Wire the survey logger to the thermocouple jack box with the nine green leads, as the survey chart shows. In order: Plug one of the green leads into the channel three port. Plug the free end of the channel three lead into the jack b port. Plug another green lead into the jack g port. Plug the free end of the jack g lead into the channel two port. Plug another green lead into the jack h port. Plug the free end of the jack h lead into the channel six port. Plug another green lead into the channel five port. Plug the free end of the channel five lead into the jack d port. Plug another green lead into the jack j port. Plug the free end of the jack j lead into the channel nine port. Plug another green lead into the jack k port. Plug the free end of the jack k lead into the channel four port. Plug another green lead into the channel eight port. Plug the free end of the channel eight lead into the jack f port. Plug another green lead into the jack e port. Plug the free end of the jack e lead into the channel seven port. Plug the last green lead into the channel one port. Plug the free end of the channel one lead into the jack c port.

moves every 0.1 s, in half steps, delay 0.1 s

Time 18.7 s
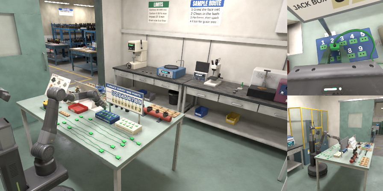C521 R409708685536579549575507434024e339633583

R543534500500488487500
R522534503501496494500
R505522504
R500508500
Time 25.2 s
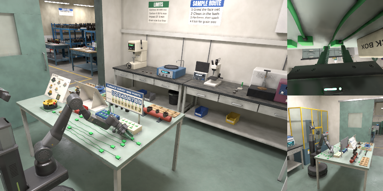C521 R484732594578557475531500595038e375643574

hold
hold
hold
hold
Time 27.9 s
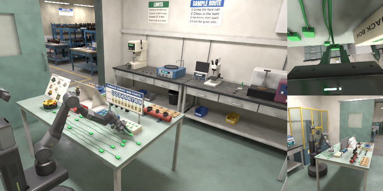C521 R478723597575561475537493593024e368638572

R448474524540534513500
R451480524541534514500
R452482526541534514500
R453484528541536514500
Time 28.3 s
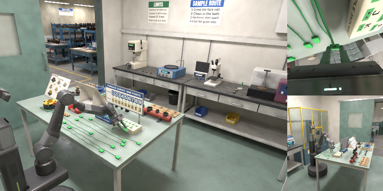C521 R467716602563574477560473576024e360634572

R454484529540536513500
R457486532540534513500
R463484538540534513500
R468484541541534514500
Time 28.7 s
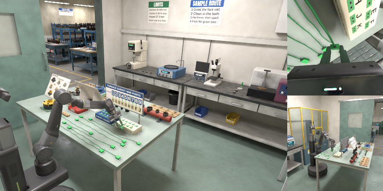C521 R457714609550585487579461547024e355632570

R475484546541534514500
R482484549541534512500
R486484551540534513500
R490486550540534513500
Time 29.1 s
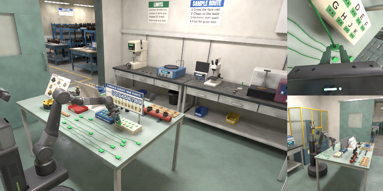C521 R452710619540591502591460513024e354631570

R496486551541534512500
R501486552541534512500
R504486552542534513500
R507488552541534514500
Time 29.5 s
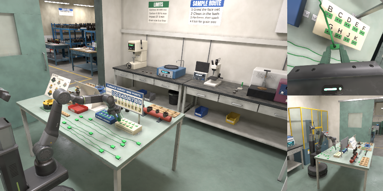C521 R451708630535592520593470478024e355632571

R509490556540534513500
R511496564541534512500
R513508570536528511500
R514526569525520506500
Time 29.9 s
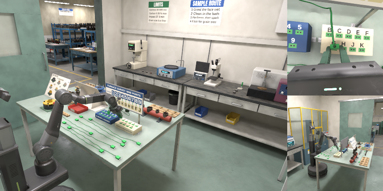C521 R453706643533586538585490448024e357634573

R515538556515512504500
R510542533
R506530511
R501514502
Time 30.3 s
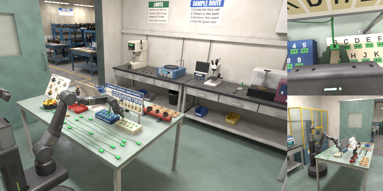C521 R457714655534582545579500439024e362638579

hold
hold
hold
hold
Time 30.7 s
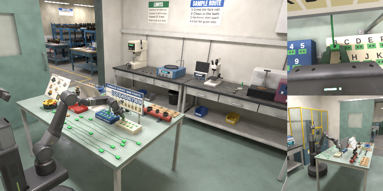C521 R457716655534582545580500439024e363639580

hold
hold
hold
hold
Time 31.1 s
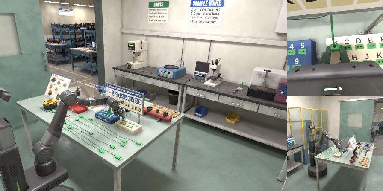C521 R457716655534582545580500439024e363639580

R497500500
R497502500
R499508498
R499514498
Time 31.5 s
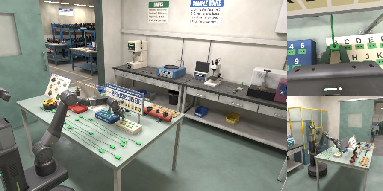C521 R457716655534582545580500439024e363639580

R499520498
R499522498
R499526498
R499528498
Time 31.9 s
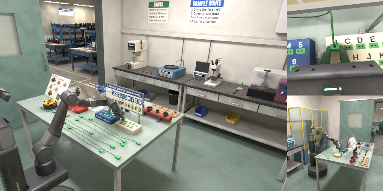C521 R457719655535582546580500440024e363639580

hold
hold
R499508498
R499498498
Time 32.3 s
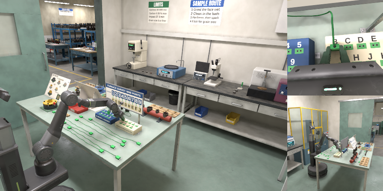C521 R457720655535581547580500440024e364639580

R499496498
hold
hold
hold
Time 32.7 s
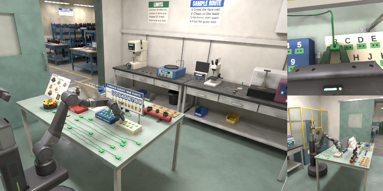C521 R457720655534582546580501440024e364640580

R499496498500500500510
hold
hold
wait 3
R496494498
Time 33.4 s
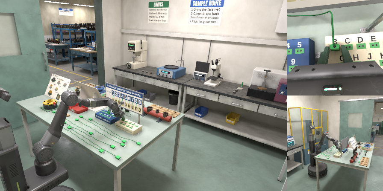C521 R457720655534582546580500440034e364640580

R490468490
R483438480499500498500
R476408468496498498500
R473394460492494499500
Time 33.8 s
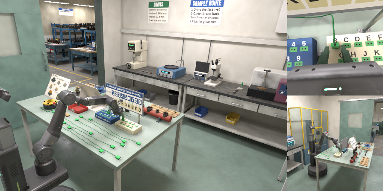C521 R455711652534582545580500440034e361637578

R475392446480486497500
R475402434468478497500
R481420424459472496500
R488440417455468494500
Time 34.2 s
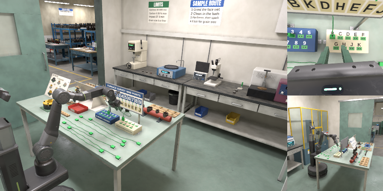C521 R449689640532588534586488451034e354632570

R494464409455468494500
R498480404455468494500
R508492401454468495500
R520498403454468495500
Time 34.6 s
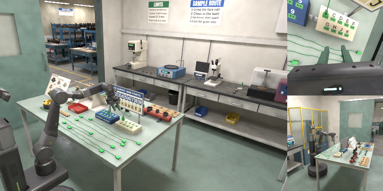C521 R449682621531594512594472479034e352630567

R536502408454468495500
R550502417452468493500
R565502426452468493500
R575502436455468494500
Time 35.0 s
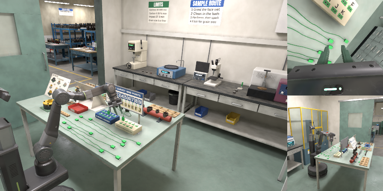C521 R457682602535593488594467512034e355631566

R583504448455468494500
R586510455454468492500
R583524460454468492500
R577538462454468492500
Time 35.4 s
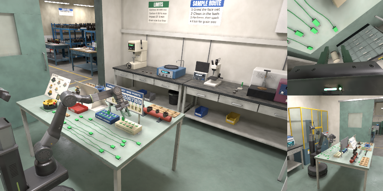C521 R475684592544584468585472544034e366636570

R564558469454468492500
R552578476454468492500
R537598482457470492500
R523610488461472494500
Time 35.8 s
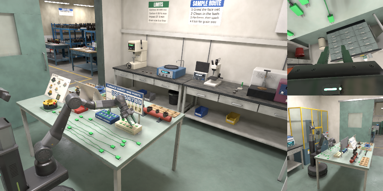C521 R488697585557568454571488569034e373642573

R511610494472478496500
R505602496483486498500
R502582496493494498500
R500564497
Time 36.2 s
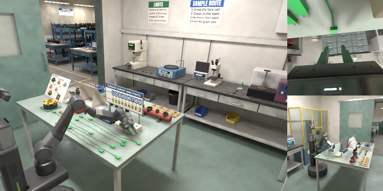C521 R491720584564558450561500579034e379647576

R498534497
R497512500500500500500
R497496500
hold
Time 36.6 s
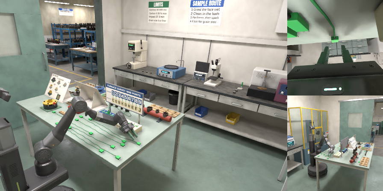C521 R491726584565557450561500579034e382649577

hold
hold
R515518486500504500500
R531536474500508500500
R532542473
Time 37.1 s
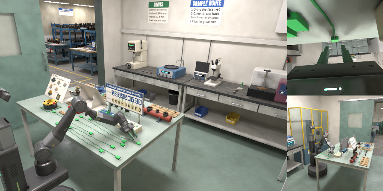C521 R492727583564557449562500579034e383650577

R523530480
R509516488
hold
hold
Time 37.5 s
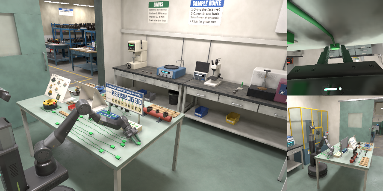C521 R498735578563558448564500577034e389655577

R498498501500502500500
hold
hold
R497496500500500500466
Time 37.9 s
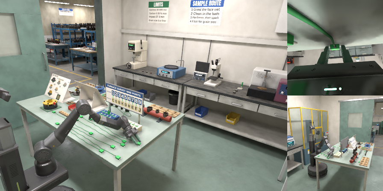C521 R498735579562558447565500576034e390656577

hold
hold
hold
hold
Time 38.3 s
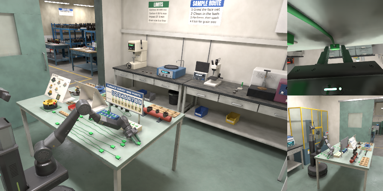C521 R498735579562558447565500576034e389656577

hold
R497494500
R490468507
R479440518504502499500
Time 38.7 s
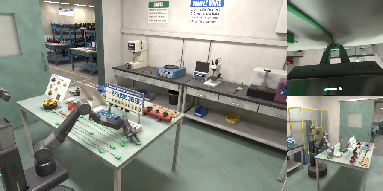C521 R498734579562558447565500576024e389656577

R463424538516510501500
R454428552530520503500
R454442555539528506500
R459458548544532505500
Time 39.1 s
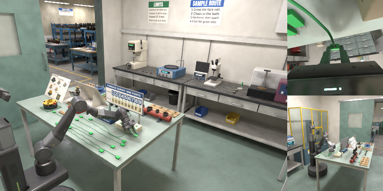C521 R490720587557566451572490569024e382649578

R462468546545532506500
R460472547545530506500
R462472549545530506500
R462474549545532504500
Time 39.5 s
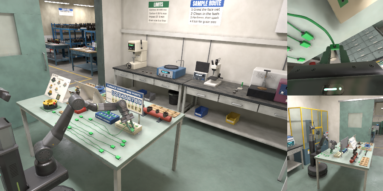C521 R482713598544582464586474544024e377646579

R460476547545532504500
R460474547545530506500
R460476547545530506500
R462478549545530506500
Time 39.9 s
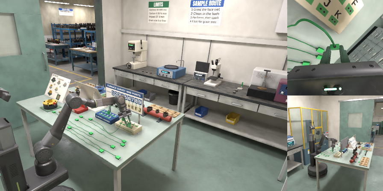C521 R474708608534593484594468513024e373643577

R462476549546530505500
R462476549546530505500
R460476547545532506500
R459478548544532505500
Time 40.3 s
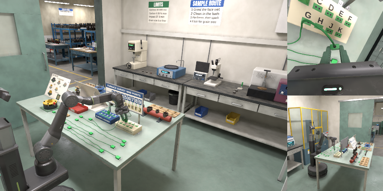C521 R466703619530595509594472481024e367638574

R460484550545530504500
R461490552546530505500
R458500557545530506500
R456514561542528506500
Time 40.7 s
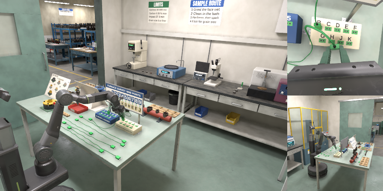C521 R458701630531589533587487452024e360633569

R467542552532520503500
R482564536520512500500
R494564519508506501500
R498546507503502500500
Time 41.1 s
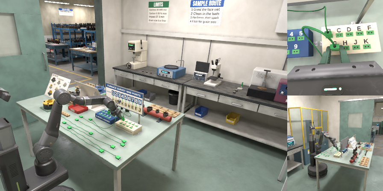C521 R453711640535582546580500440024e356632569

R500522500
hold
R499500498
hold
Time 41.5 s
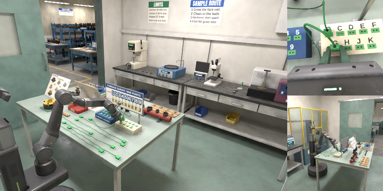C521 R453716641535582546579500439024e357633571

hold
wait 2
R499500498
R499506498
R499512498
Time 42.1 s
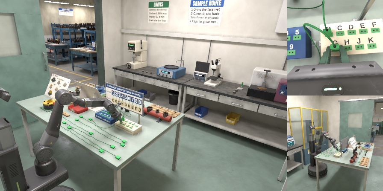C521 R453716641535582546579500439024e357633571

R497516500
R497518500
R497522500
R499526498
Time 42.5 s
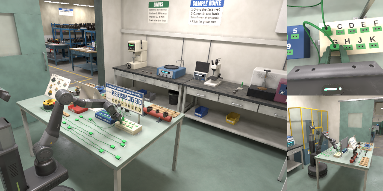C521 R453719641535581546579500439024e358634571

R500528500
R498526501
hold
R497508500
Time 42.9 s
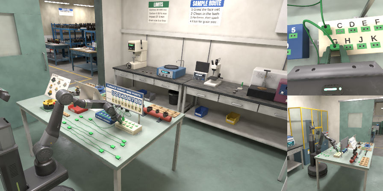C521 R453721641536581547579500439024e359634572

R497498500
R497496500
hold
hold
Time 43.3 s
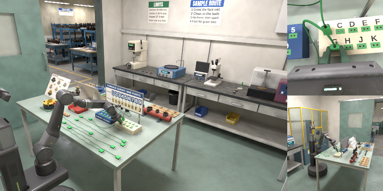C521 R453721641535582546579500439024e359634572

R497496500500500500510
hold
hold
hold
R493484490
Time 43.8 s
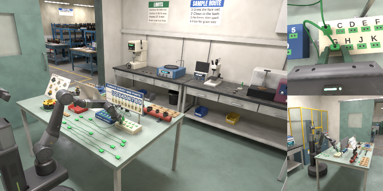C521 R453720641535582546579500439034e359634572

R482460476
R459436468499504506500
R436424471498510514500
R424436485496518525500
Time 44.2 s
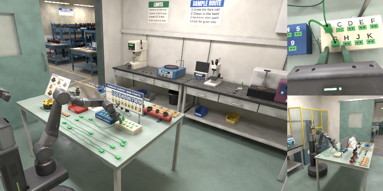C521 R449713637534582545579501438034e353631567

R424464502495526536500
R432488519492530543500
R440500523494530545500
R445506526495532546500
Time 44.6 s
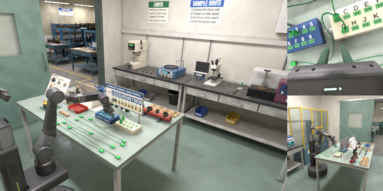C521 R433704636521590538565516425034e346628564

R446510528495532546500
R446512531494530545500
R447514530494530545500
R448514531495532546500
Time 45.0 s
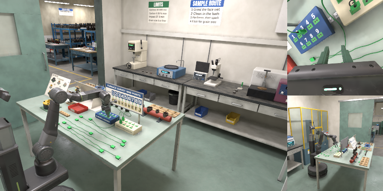C521 R422706643498595532538530412034e350630570

R448516531495532546500
R448516531494530545500
R450514530494530545500
R450514530495532546500
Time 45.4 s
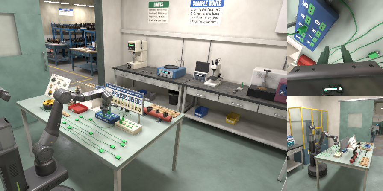C521 R411709649474592530505533406034e354634576

R450514530496532545500
R450514530495532544500
R449514528494532545500
R447516530495532546500
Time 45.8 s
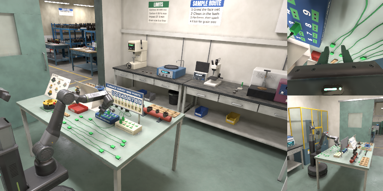C521 R400713656453581536473525407034e358637579

R448518531496532545500
R444524535496528541500
R434534539496524535500
R439540538498518527500
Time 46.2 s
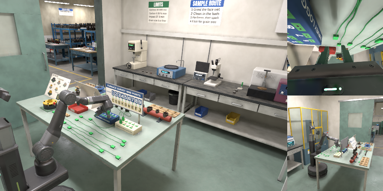C521 R389717663438564545447508416034e360639582

R456542528500510513500
R475534514
R488516504
R497502500500500500500
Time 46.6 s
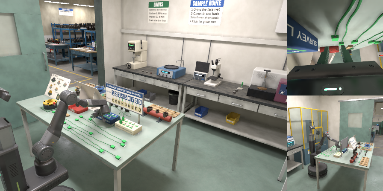C521 R379726670435557550439500421034e360641586

hold
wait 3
R500498497
hold
hold
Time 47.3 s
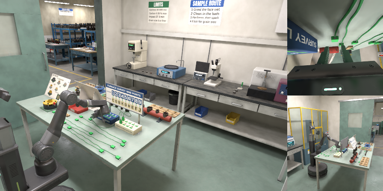C521 R379726670435557550439500421034e360641586

hold
R482518513500506500500
R465536526500512500500
R462542526500510500500
R473532518
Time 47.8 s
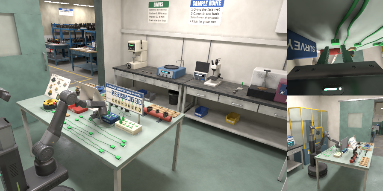C521 R375731673437557553435499424034e359641588

R487518510
hold
hold
hold
R499500498500502500466
